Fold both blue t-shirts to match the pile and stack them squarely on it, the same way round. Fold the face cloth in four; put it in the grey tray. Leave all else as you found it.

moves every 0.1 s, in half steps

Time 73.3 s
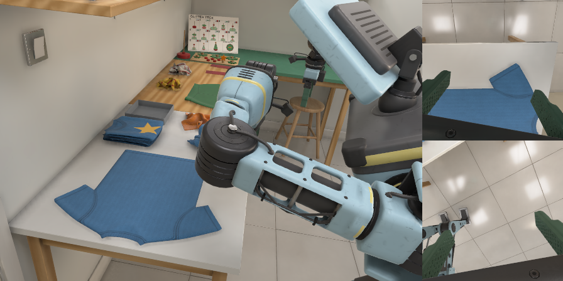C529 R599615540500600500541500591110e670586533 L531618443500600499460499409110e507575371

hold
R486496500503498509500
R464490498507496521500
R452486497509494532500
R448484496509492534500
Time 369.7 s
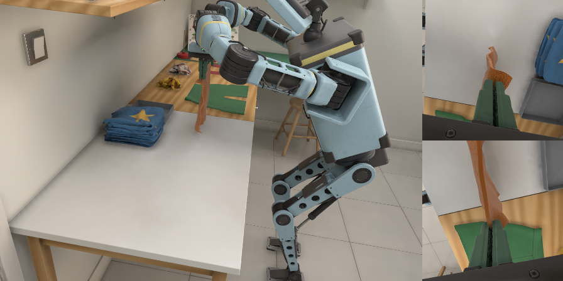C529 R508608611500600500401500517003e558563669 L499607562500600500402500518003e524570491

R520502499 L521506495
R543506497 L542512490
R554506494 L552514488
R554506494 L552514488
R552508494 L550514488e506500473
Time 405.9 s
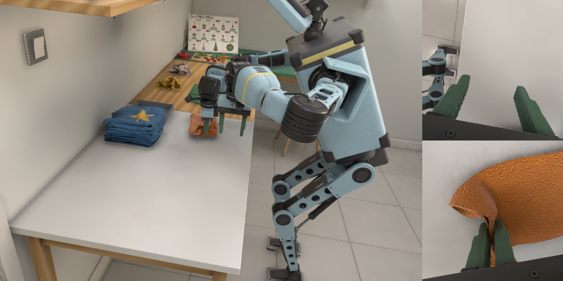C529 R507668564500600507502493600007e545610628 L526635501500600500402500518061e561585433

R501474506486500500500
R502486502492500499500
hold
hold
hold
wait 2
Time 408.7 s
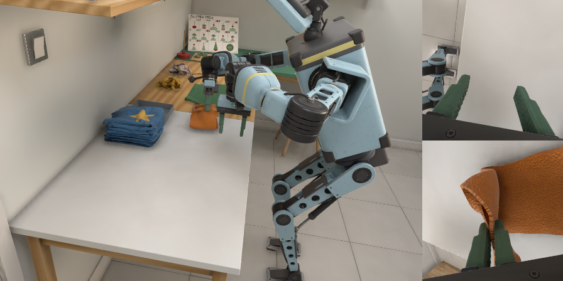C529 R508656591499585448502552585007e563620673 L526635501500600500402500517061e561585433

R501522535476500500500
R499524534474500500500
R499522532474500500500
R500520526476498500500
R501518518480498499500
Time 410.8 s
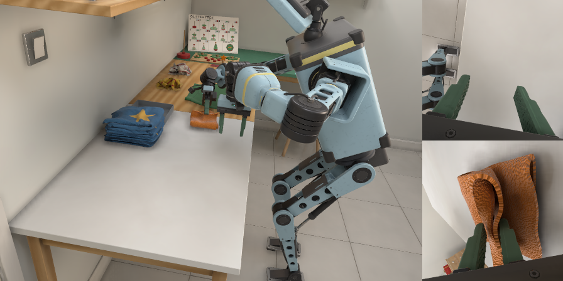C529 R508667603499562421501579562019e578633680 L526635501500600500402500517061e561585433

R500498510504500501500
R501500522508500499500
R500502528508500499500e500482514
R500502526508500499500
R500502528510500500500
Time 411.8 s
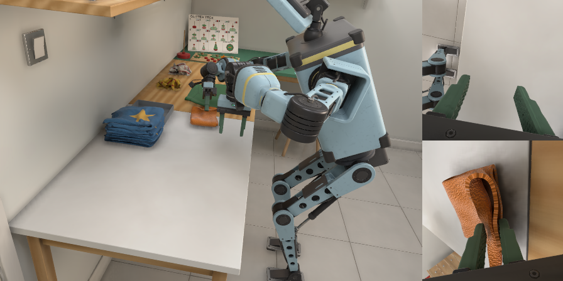C529 R508668616499575433501567575019e579627685 L526635501500600500402500517061e561585433

R500500528512500500500
R500498526514500500507
R501482518520500501500
R501462508524500500512
R499452504529500498500
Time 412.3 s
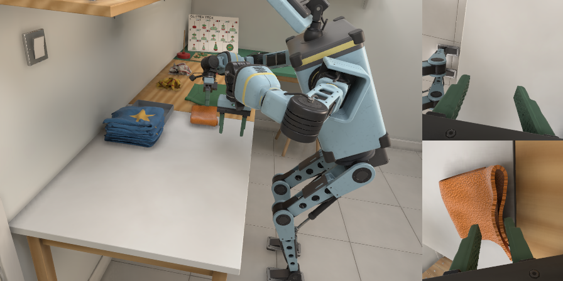C529 R508663621499585447502553585033e577622687 L526635501500600500402500517061e561585433

R502452502529500498507
R502450502528500500500
R501454504526500500500
R499472504516500500500
R500490500
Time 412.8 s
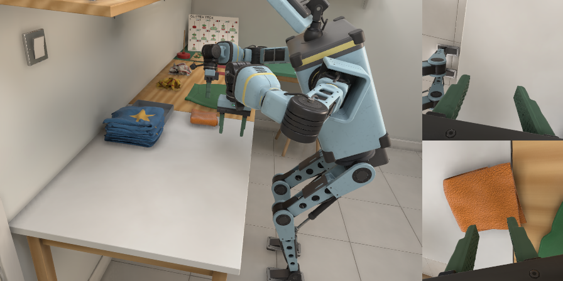C529 R508652622499594466502534594040e571613686 L526635501500600500402500517061e561585433

hold
hold
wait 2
R501522504508502499500
R503542507516504498500e495502495
R503552507518504499500e493504493
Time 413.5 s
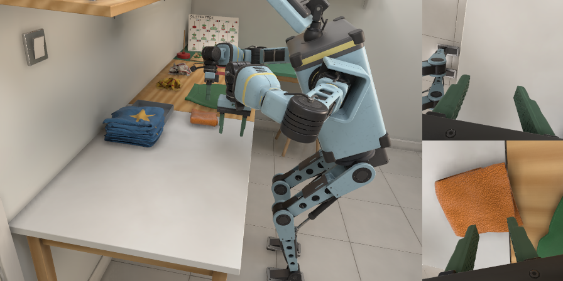C529 R509657622499596471503529596040e570613685 L526635501500600500402500517061e561585433

R503550507518506499503
R505552507518506499500
R505548507518504501500
R501536504512502500500
R502526502
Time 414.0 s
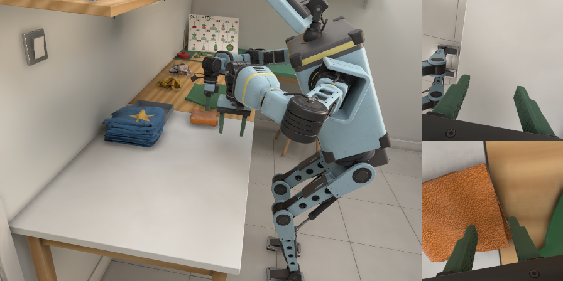C529 R510669624499599486507514599043e569616682 L526635501500600500402500517061e561585433

R500522502
R500522500
R500520498
R500518500
R500512500
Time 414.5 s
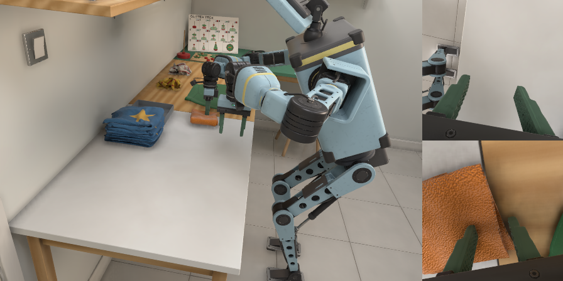C529 R510674624499599486507514599043e569618682 L526635501500600500402500517061e561585433

hold
hold
R500504498500500500493
R499504496498500500487
R499504494494500499500
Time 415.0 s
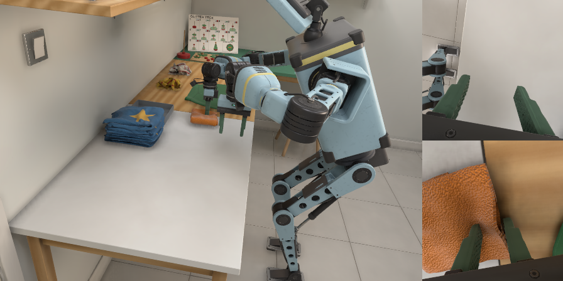C529 R510675623499599484507516599030e569619682 L526635501500600500402500517061e561585433

R499504494492500501494
R499504494492500501500
R501504494492500501494
R501504492
R501506492496500499493
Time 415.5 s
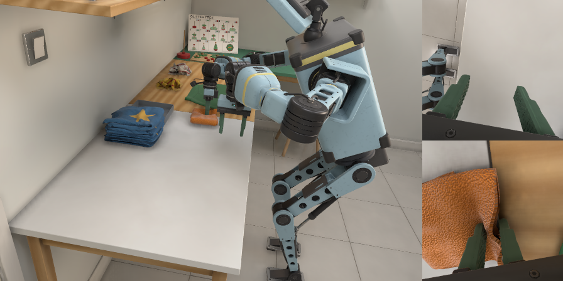C529 R509675621498598478506522597014e571620682 L526635501500600500402500517061e561585433

R499506492
R501506494500500498494
R501508492
hold
R501508496
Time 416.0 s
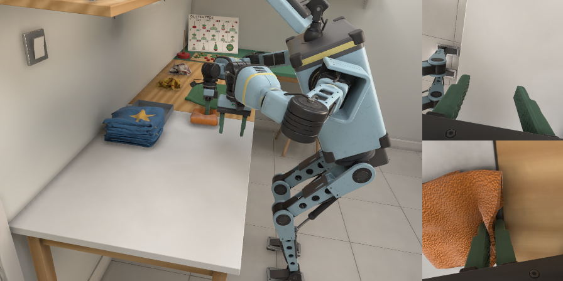C529 R509675620499597477507523597009e570620681 L526635501500600500402500518061e561585433

hold
hold
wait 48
R500506498
R501496494496500501500
R502484490492500501500
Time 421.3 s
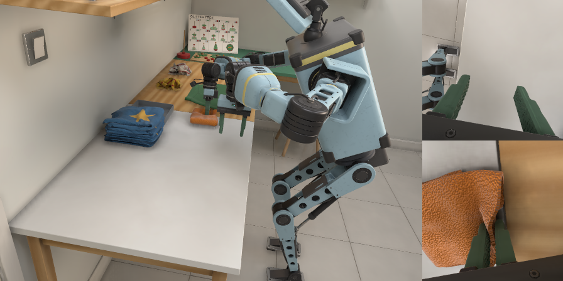C529 R509674619498597476506525597008e570620682 L526635501500600500402500517061e561585433

R500474490490500500500
R499468492488500500500
R499470492488500500500e503488509
R499472492490500500500
R501482494494500501500
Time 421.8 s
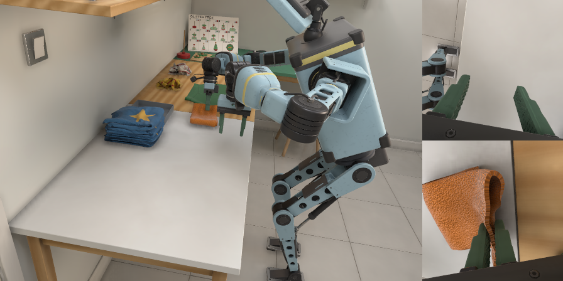C529 R509667617498594467506533594008e571618683 L526634501500600500402500517061e561585433

hold
hold
hold
R499490494498500500500
R500478488
R498474486496500499500
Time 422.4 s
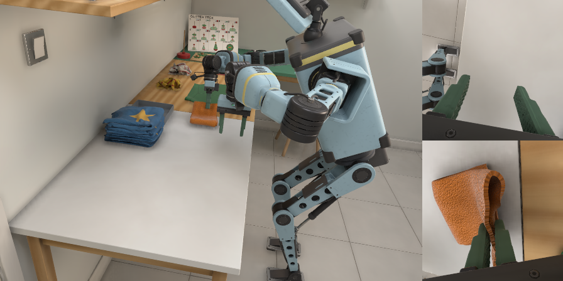C529 R509663615498594465506535593008e570618683 L526635501500600500402500517061e561585433

R498474488
R500476490498500502500
R500476486496500501500
R499486482
R498494475
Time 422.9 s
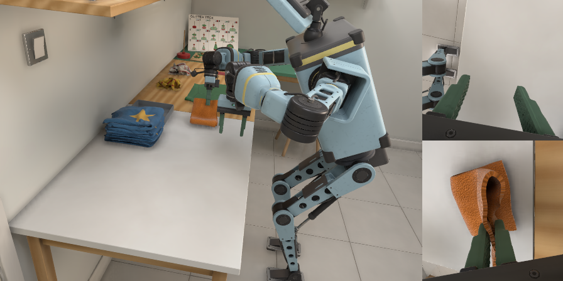C529 R509658611497593462507538592008e569616682 L526635501500600500402500517061e561585433

R498500473
R498500473
R498500473
R500502476
R498512484496500501500
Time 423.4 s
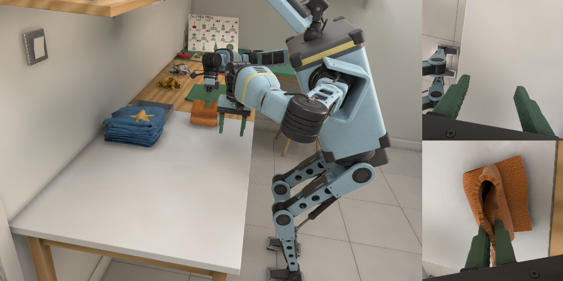C529 R508658604497593462506538592008e565617678 L526635501500600500402500517061e561585433

R499522492492500501500
R499526496492500501500
R499524496492500501500
R500516498
hold
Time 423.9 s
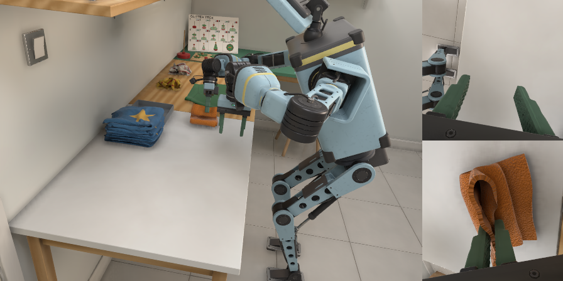C529 R508664603497590457506543590008e568621678 L526635501500600500402500518061e561585433

R500500500
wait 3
R500478488506500499500
R499454478514500498500
R498444473518500499500e460456474
R498448473520500499500
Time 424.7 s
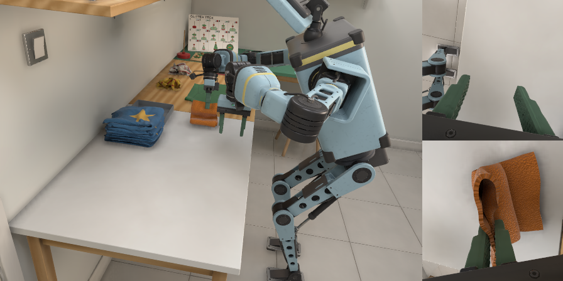C529 R508656599498593464506536593008e562616674 L526635501500600500402500517061e561585433

R499458469524500500500
R498468461529500498500
R497474457531502497500
R497478457531500499500
R498492459529500498500
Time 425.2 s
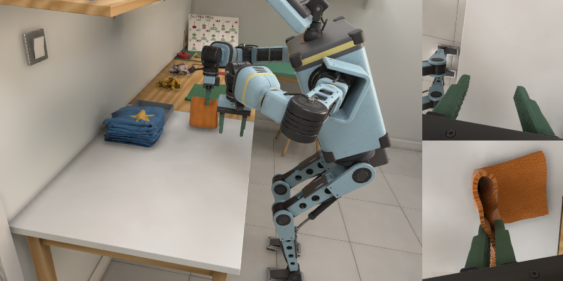C529 R507647589499599489507511599008e550606659 L526635501500600500402500517061e561585433

R498506459525500498500
R496516459522500499500
R496518463520500499500
R499520480504500501500
R500518498486500502500
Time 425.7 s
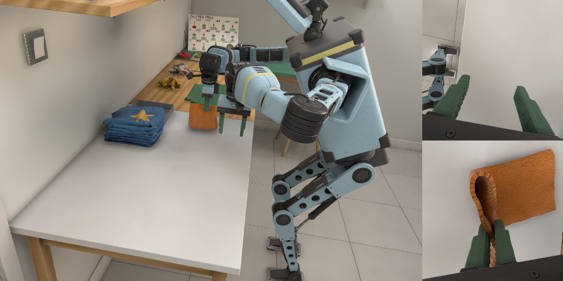C529 R507650580501600507507493600008e545603643 L526635501500600500402500517061e561585433

R501512518475500502500
R502504529471500502500
R503498531471500502500e526518569
R503498531473500502500
R501504531476500500500
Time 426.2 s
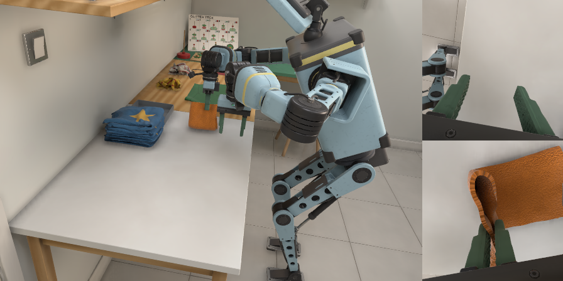C529 R507652586498598482507518598008e551609659 L526635501500600500402500517061e561585433

R501510531478500501500
R502510529480500501500
R502510529482500501500
R502510529482500501500
R504512529482500501500
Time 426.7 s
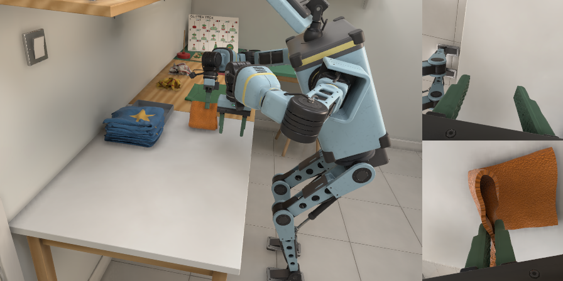C529 R508654594497593464507536593008e560616671 L526635501500600500402500517061e561585433

R501518531486500500500
R501526531488500500500
R501530531490500500500
R502530529492500501500
R500528524500500500500
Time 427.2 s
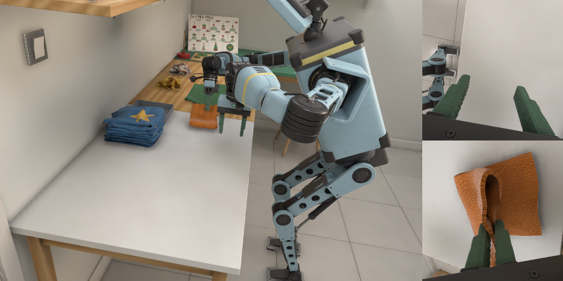C529 R508661603497589454507546589008e568621678 L526635501500600500402500517061e561585433

R502528516508500499500
R500526512514500500500
R500524512514500500500
R501514508508500499500
hold
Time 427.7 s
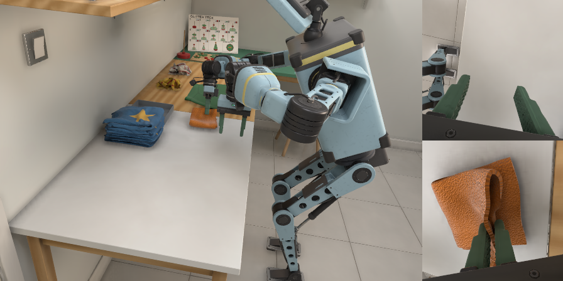C529 R508667606497593462507538592008e568622678 L526635501500600500402500517061e561585433

hold
hold
hold
hold
R500498498
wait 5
R500508502510500500500
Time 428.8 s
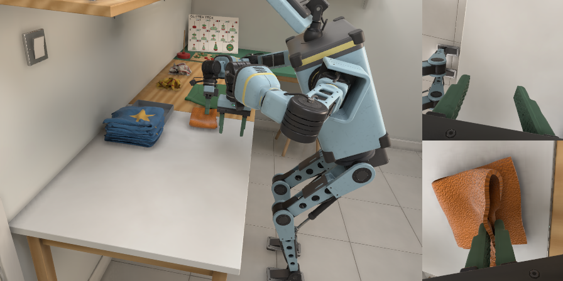C529 R508667606497593463507537593008e568621678 L526635501500600500402500518061e561585433

R500514502518500499500e482486487
R500516502523500497500
R499516504523500497500
R499516504522500499500
R499514504522500499512
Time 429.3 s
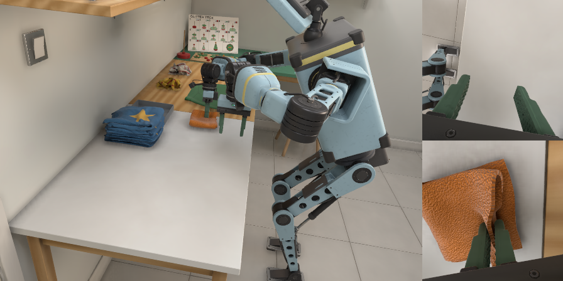C529 R508671607499598482507518598009e563619673 L526635501500600500402500517061e561585433

R501508506518500499500
R500504510516500498518
R500502514512500500500
R500500514510500500511
R502502514508500499500
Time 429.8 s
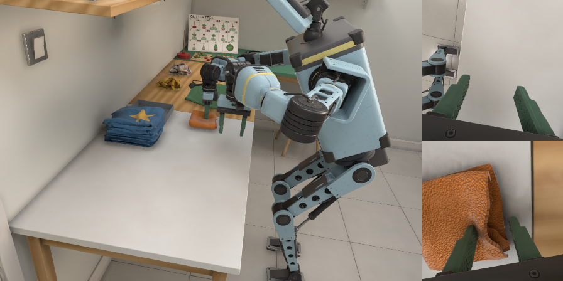C529 R509672610500600495507505600044e560617671 L526635501500600500402500518061e561585433

R502502512506500499512
R502502514
R500500512502500500500
R501500508
R501498504
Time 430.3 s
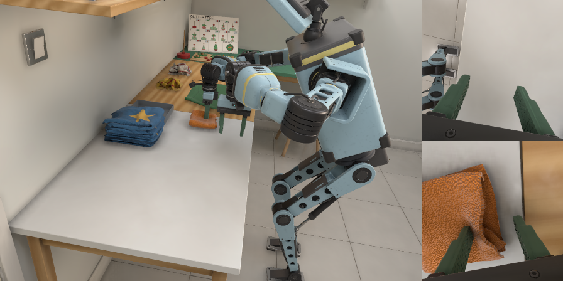C529 R509672613500600497507503600056e560616672 L526635501500600500402500517061e561585433

R500488502502500500500
R500474502504500499500
R500464500504500499500
R501462496504500501500
R499466482506500501500
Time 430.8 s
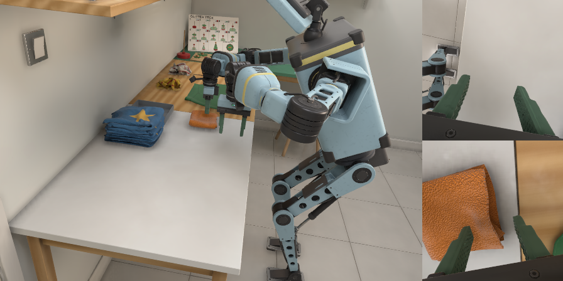C529 R509664612500600500507500600056e559613672 L526635501500600500402500517061e561585433

R497468467506500499500
R496470459508500499500
R498470459508500499500e472476461
R498468459508500499500
R498472463506500499500
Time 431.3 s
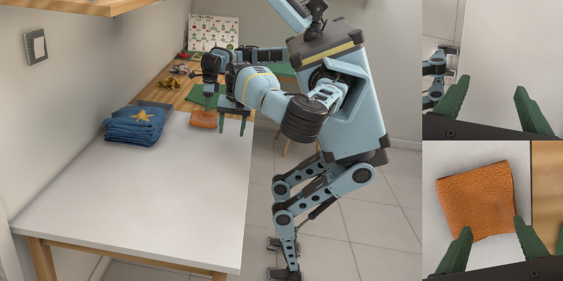C529 R508657603500600507507493600056e552608662 L526635501500600500402500517061e561585433

R498482475
R499494492502500500500
hold
hold
R500500500
hold
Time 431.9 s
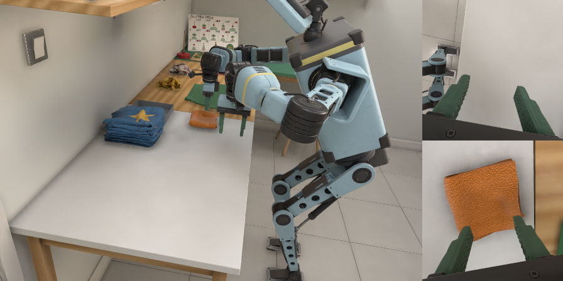C529 R508655600501600509507491599056e550607659 L526635501500600500402500518061e561585433

R498506490502500500497
R492518472508502499500
R490526460512502498496
R489528456514502498500
R489526456514502500497
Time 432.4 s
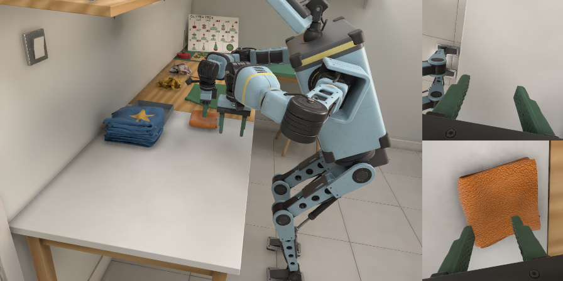C529 R506659592502599517508483598051e547608648 L526635501500600500402500517061e561585433

R489526456514502500500
R491528466512502500500
R497530483
R498532498
R500532502500500500500
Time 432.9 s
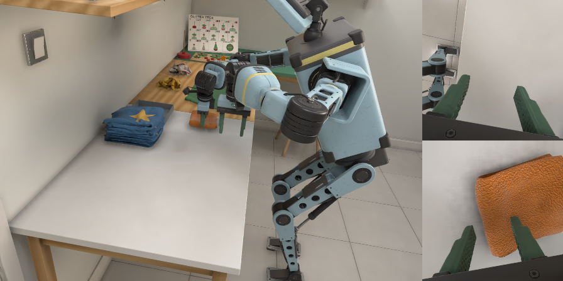C529 R504668586503597525509475596048e546610636 L526635501500600500402500518061e561585433

R500534500502500500500
R500532498
R500524500
R500512500
hold
hold
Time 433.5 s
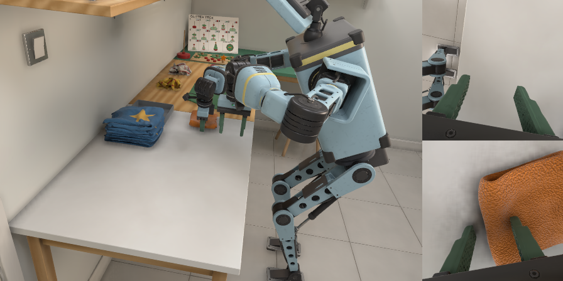C529 R504673585502597526509474596048e546614635 L526635501500600500402500517061e561585433

R499502504502500498494e498492500
R501504506504500499488
R501504508506500499500
R501502506508500499494
R501502508510500500500
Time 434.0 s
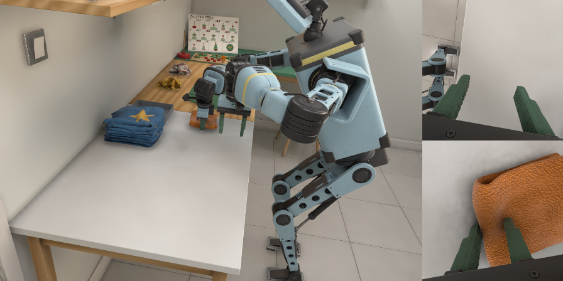C529 R504674587503595530509470595030e546612634 L526635501500600500402500517061e561585433

R501502506510500500494
R501502508510500500500
R501502508512500498492
R500502510514500498500
R501502508514500498490
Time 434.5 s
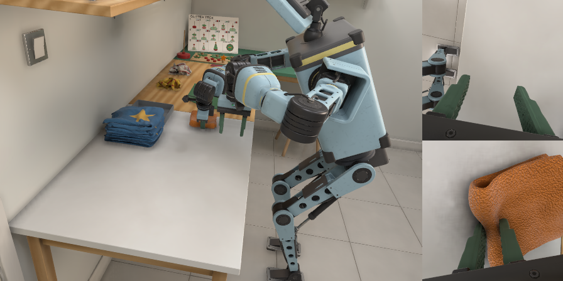C529 R505674588504591540509460591020e546612630 L526635501500600500402500517061e561585433

R501502508512500500500
R501504508510500500500e498490488
hold
hold
hold
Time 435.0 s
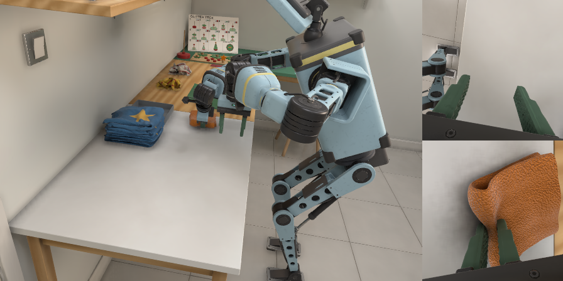C529 R505673590504588547509453588014e545610627 L526635501500600500402500517061e561585433

R500504502500500500490
hold
R500504502500500500494
R500504502498500500494
R500504502498500498494
